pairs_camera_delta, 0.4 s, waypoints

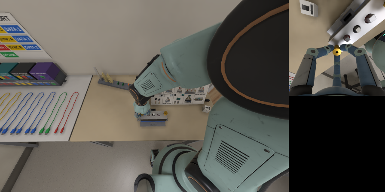R -14 106 610, 1 54 84, 27 81 -52, 21, tips 0 -18 147, 16 9 147, -16 10 147. Base. Head 0 58. Camera 705, 0 -53 -85

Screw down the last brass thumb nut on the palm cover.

position x=+0 y=+0 z=+0 rotation rx=+0.5 ry=+27.1 rz=+43.5 grip=-1 thumb thumb_x=+0 thumb_y=+29 thumb_z=-19 index index_x=-37 index_y=-19 index_z=-31 middle middle_x=+34 middle_y=-22 middle_z=-30 | base forward=+0 left=+0 turn_left=+0.0
